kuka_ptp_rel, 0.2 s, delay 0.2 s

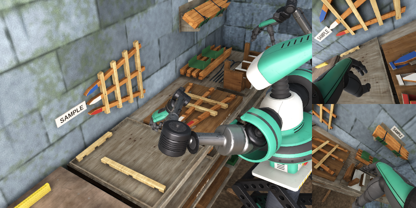R joints 100 89 -32 112 97 -109 24, 358 -399 345, 0 0 -100, 100 0 0, 96, tips 15 -12 123, 21 106 124, 4 106 125, -13 107 122, -28 104 102. L joints 138 62 -124 127 66 -80 96, 492 241 88, 1 -3 -100, -86 -50 1, 31, tips 15 -24 124, 24 -69 125, 7 -70 126, -10 -40 66, -22 -39 59. Torso joints 195. Base. Camera -322 1020 959, 62 -57 -54, -71 -70 -6

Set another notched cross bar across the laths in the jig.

L: PTP_REL {A1 -0.95, A2 2.78, A3 0.19, A4 -4.98, A5 -0.13, A6 -6.59, A7 5.37}
L: GRIP(30.8)
